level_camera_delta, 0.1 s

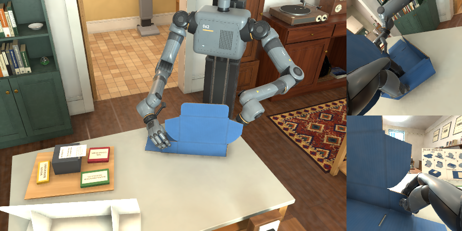R -17 975 1137, 59 73 -34, -13 -32 -94, 0, tips 17 38 123, 24 52 124, 6 50 122, -13 47 120. L 263 977 1174, 1 100 -2, 99 -1 -11, 5, tips 17 -36 123, 24 -58 124, 6 -57 124, -13 -40 60. Base. Camera 1829, 1 58 81, 100 -1 0

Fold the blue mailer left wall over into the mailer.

R501511501501500500500t503529486i497472483m500493496r500496498 L499503498500500500495t502487496i500504499m500505498r500500498 B500500500
